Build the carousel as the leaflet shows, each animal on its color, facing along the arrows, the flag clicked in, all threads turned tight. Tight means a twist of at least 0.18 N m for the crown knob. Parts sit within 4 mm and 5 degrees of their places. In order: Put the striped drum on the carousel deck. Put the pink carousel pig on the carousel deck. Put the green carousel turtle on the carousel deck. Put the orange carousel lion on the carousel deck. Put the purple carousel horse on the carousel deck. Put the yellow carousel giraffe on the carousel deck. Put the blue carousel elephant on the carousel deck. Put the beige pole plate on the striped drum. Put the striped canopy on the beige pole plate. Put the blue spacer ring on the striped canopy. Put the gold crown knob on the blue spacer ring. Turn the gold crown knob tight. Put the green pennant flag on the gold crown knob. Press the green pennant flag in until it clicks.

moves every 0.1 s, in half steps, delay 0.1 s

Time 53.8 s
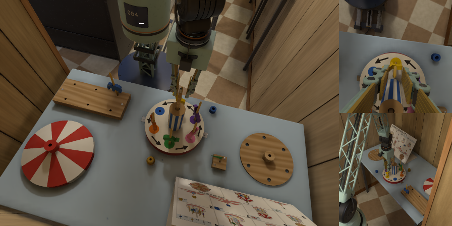C561 R518644350500600500597500475031e503453398

R500480500
R494458501
R482434503
R463424509500500500504
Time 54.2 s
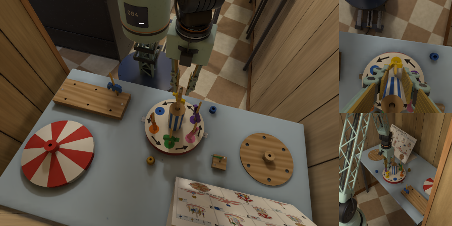C561 R517638350500600500597500476032e502450401

R430434514
R403454520
R384478520
R375490526
